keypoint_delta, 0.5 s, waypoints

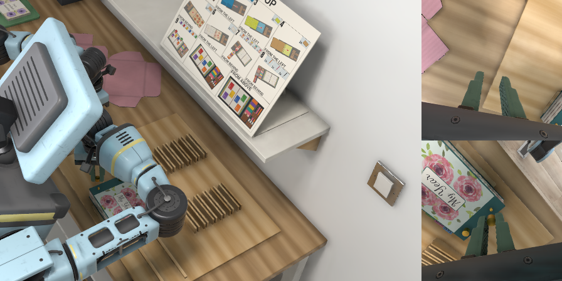R -185 1278 1058, 0 100 0, -100 0 -7, 13. L -228 1270 1285, 0 100 1, 67 1 -74, 26. Base. Camera 1380, 7 72 69, 99 -10 0

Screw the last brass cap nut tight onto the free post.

R500529502489500503516501496
